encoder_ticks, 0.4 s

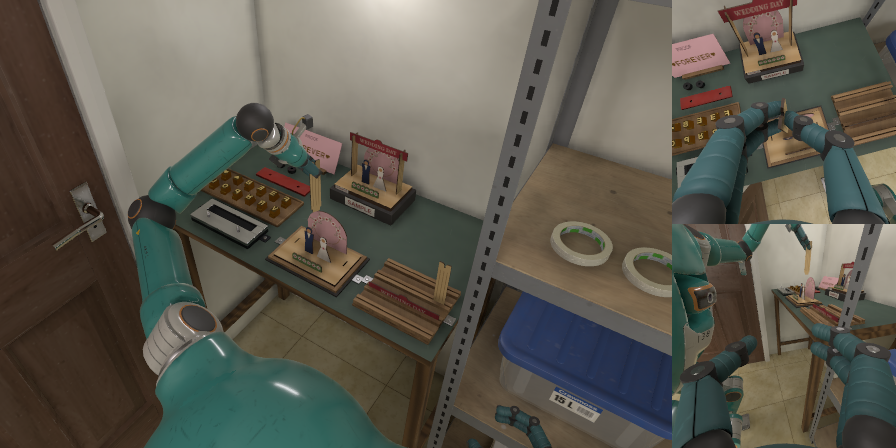R joints 15 21 49 134 -58 96 -138, 299 -238 112, 26 96 -9, 97 -26 3, 60, tips 0 -39 145, 12 38 146, -12 38 146. L joints 85 82 -12 106 80 -96 111, 582 323 264, 61 -12 -79, -30 -95 -8, 0, tips 0 7 144, 12 -7 147, -12 -7 146. Torso joints 354. Base. Camera -193 -252 951, 62 41 -66, 55 -83 0
2218,2290,2608,3578,1391,3136,477,60,0,-39,145,12,38,146,-12,38,146,3010,2975,1912,3256,2956,959,3316,0,0,7,144,12,-7,147,-12,-7,146,354,0,0,2048

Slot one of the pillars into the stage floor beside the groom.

2219,2291,2608,3577,1391,3136,477,61,0,-39,145,12,38,146,-12,38,146,2800,3049,1973,3335,2874,1038,3469,0,0,-23,125,12,19,132,-12,17,132,354,0,0,2048
